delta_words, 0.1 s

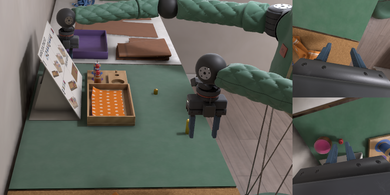R -321 841 2123, 0 100 0, 99 0 10, 24. L 211 710 1270, 0 100 0, 99 0 11, 59. Camera 891, 3 43 90, 100 -6 0

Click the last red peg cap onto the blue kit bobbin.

R down 5 L right 0
